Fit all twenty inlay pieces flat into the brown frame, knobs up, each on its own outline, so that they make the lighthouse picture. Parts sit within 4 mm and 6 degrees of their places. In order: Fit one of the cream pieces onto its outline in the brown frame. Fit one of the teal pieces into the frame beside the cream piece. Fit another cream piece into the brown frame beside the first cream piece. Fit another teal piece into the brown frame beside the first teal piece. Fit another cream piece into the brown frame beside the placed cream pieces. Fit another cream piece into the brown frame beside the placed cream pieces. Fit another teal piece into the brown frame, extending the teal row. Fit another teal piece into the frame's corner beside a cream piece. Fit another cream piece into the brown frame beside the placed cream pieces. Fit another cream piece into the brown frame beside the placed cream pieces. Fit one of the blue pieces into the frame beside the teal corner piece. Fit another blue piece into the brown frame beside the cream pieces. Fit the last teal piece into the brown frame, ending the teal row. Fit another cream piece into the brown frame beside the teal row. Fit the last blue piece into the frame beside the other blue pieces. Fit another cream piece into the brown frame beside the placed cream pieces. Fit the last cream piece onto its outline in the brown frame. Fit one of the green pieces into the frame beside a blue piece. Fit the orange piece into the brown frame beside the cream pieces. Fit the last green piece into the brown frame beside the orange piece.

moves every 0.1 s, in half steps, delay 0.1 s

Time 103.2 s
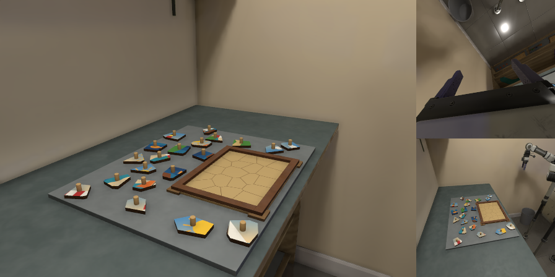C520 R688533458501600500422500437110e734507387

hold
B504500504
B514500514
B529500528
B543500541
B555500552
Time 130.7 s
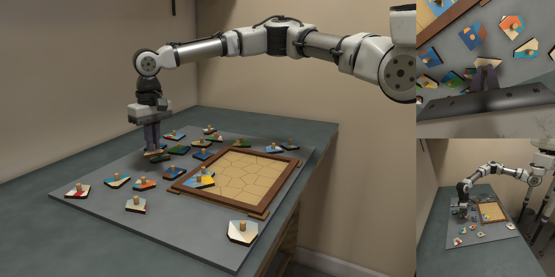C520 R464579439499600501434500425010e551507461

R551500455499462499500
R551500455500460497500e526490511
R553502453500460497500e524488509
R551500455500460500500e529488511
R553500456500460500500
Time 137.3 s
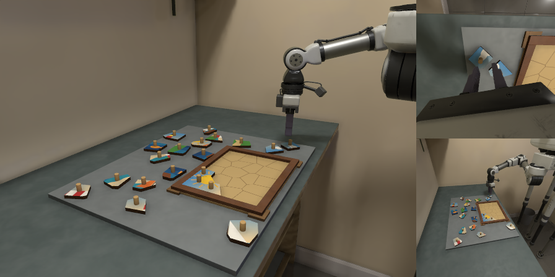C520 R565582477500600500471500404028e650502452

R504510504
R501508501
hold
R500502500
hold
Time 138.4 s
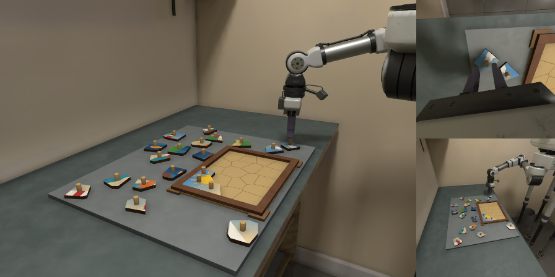C520 R566585479500600500467500406028e650503452

R500530497500500500472
R500522497
R500512500
hold
hold
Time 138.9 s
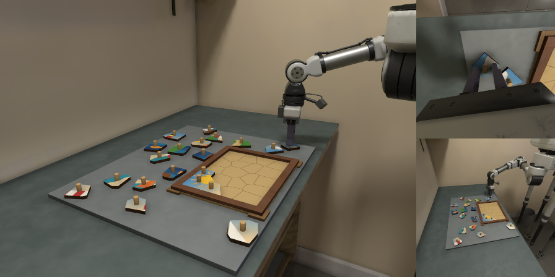C520 R566591478500600500467500406024e650507452

hold
hold
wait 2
R500488500
R500474500
R500458500500498500500e501472493
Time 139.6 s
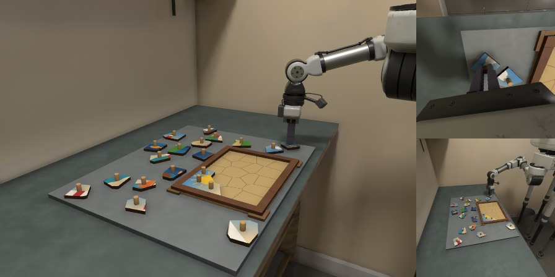C520 R566590478500600500467500406010e650506452

R497452497500496500500e498466493
R491454495500484500500
R484466488500472500500
R474480481500464500500
R464492477500460500500
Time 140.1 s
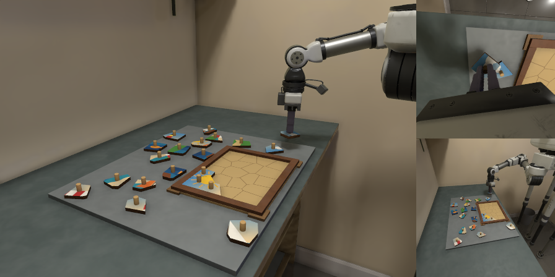C520 R565580476500600500480500402010e650501451

R458500474500458500500
R457502473500458500500e470502523
R458500471500458500500e468500522
R458500471500458500500e465500522
R457500470500458500500
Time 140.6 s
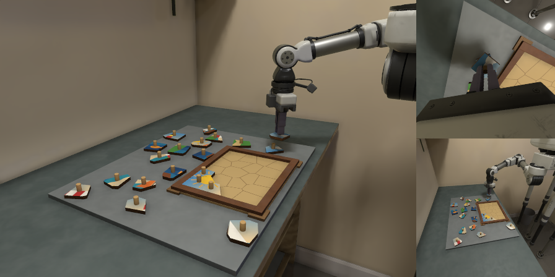C520 R553580469500600500520500402010e641501457

R457500473500458500500
R457500473500458500500
R457500473500458500500
R457500470500460500500e461500521
R457500470500460500500e459498519
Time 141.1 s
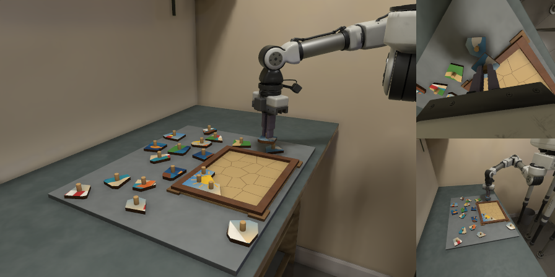C520 R544580463500600500550500414010e634503462

R458500471500458500500e459504519
R457500473499458501500e458506518
R457500473499458501500
R458500471500458500500
R458500471500458500500
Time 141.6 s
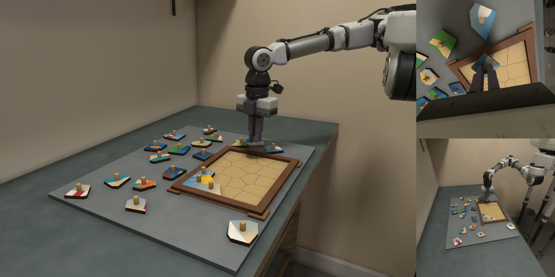C520 R533580455500600500578500437010e623503467

R457500473500458500500
R457500473500458500500
R457500473501458501500e447500510
R457500470501460501500
R458500471500460500500
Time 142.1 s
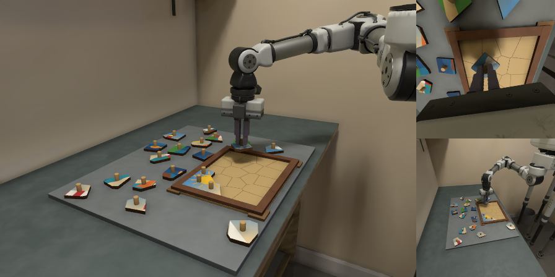C520 R521580447500600500596500473010e608505471

R458500471500458500500
R457500473500458500500
R458500471500458500500
R458500471500458500500e446500501
R460500473499458501500
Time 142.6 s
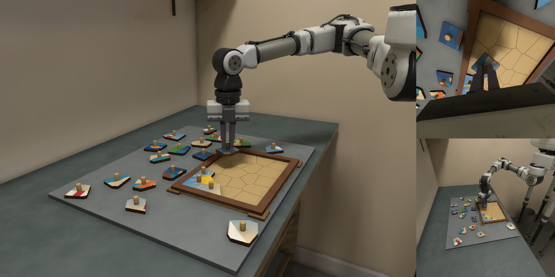C520 R511580440500600500600500509010e595507472

R463500476499458501500
R471506481500460500500
R478510488500464500500
R488516492500474500500
R494520494500486500500
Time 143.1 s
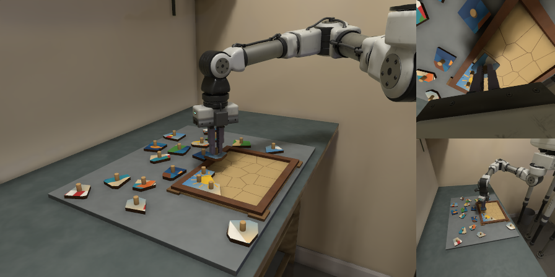C520 R504581436500600500592500538010e587509472

R497522497500494500500e496508502
R497522500e499506501
R500516500e497504500
R501512501e500502500
R500504500
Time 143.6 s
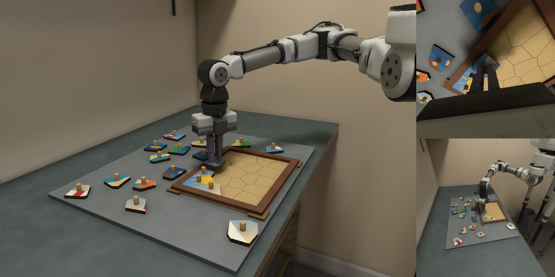C520 R504586436500600500591500542010e586511472

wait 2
R500500500
hold
R500502500
R500504500
R500508500
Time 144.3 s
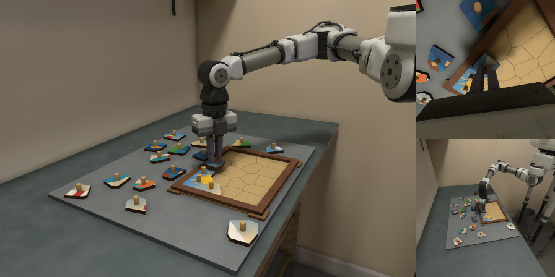C520 R504587436500600500591500542010e585511472

R499512501
R499512501
R499512501
R499510499
hold
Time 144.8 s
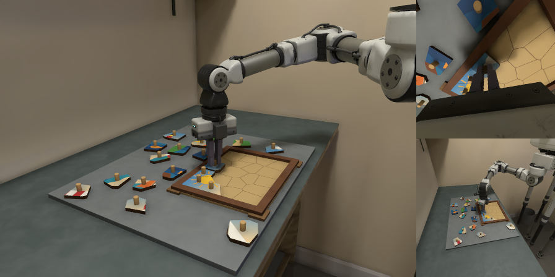C520 R504590436500600500591500542010e585513472

R499504499
hold
hold
hold
R499500501500500500518
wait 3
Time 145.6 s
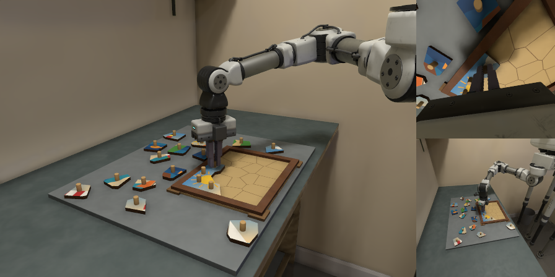C520 R504590436501600500591500542010e585513472

hold
hold
R501496499
R501488499
R501478501500502500500
R499468504500504500500
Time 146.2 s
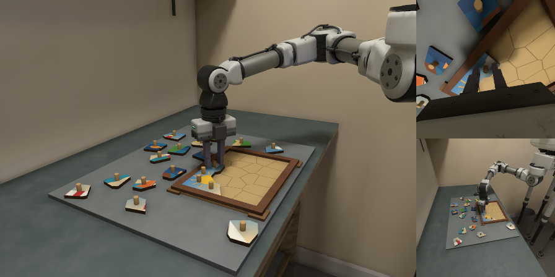C520 R504589436500600500591500542028e585513472

R496468518500510500500
R492472537500520500500
R489482561500528500500e511488500
R484490581500532500500e508492500
R483498594500532500500e506496500
